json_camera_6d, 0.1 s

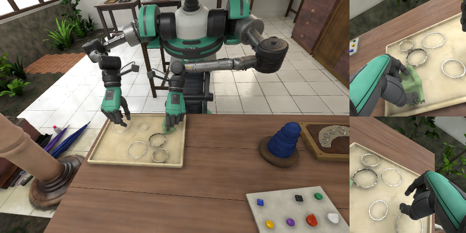R -191 17 633, 25 71 66, -18 70 -69, 10, tips 15 29 124, 15 64 125, 6 43 74, -10 40 66, -22 39 59. L -28 28 673, -15 71 68, -3 -70 72, 29, tips 15 -17 125, 15 -77 125, 6 -44 74, -10 -40 66, -21 -39 59. Base. Camera 515, -9 -71 -70
{"right": {"position": [-0.191, 0.017, 0.633], "rotation": [0.950, -0.051, -0.307, -0.184, 0.702, -0.688], "gripper": 0.010, "thumb": [0.015, 0.029, 0.124], "index": [0.015, 0.064, 0.125], "middle": [0.006, 0.043, 0.074], "ring": [-0.010, 0.040, 0.066], "little": [-0.022, 0.039, 0.059]}, "left": {"position": [-0.028, 0.028, 0.673], "rotation": [-0.988, -0.088, -0.131, -0.033, -0.696, 0.717], "gripper": 0.029, "thumb": [0.015, -0.017, 0.125], "index": [0.015, -0.077, 0.125], "middle": [0.006, -0.044, 0.074], "ring": [-0.010, -0.040, 0.066], "little": [-0.021, -0.039, 0.059]}, "base": [0.000, 0.000, 0.000]}

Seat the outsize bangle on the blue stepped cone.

{"right": {"position": [-0.191, 0.017, 0.633], "rotation": [0.950, -0.051, -0.307, -0.184, 0.702, -0.688], "gripper": 0.040, "thumb": [0.014, 0.005, 0.126], "index": [0.014, 0.091, 0.127], "middle": [0.006, 0.043, 0.074], "ring": [-0.010, 0.040, 0.065], "little": [-0.021, 0.039, 0.059]}, "left": {"position": [-0.028, 0.028, 0.673], "rotation": [-0.988, -0.088, -0.131, -0.033, -0.696, 0.717], "gripper": 0.029, "thumb": [0.015, -0.017, 0.124], "index": [0.015, -0.077, 0.125], "middle": [0.006, -0.044, 0.074], "ring": [-0.010, -0.040, 0.065], "little": [-0.021, -0.039, 0.059]}, "base": [0.000, 0.000, 0.000]}
